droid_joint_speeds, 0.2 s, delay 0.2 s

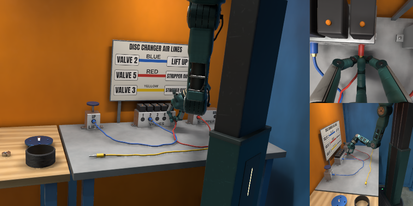R joints 62 9 94 53 -91 82, 378 -299 897, 34 -14 -93, -77 -61 -19, 5, tips 0 -13 154, 7 4 153, 10 -6 134. Torso joints 773. Base. Camera -529 927 1356, 63 -74 -24, -74 -66 8

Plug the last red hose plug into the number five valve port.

[0.00, 0.01, -0.02, 0.00, 0.01, 0.00, 0.86, 0.000, -0.013, -0.002, 0.019, 0.009, -0.003, 0.000, 0.000, 0.000, 0.000, 0.000, 0.000, 0.00]
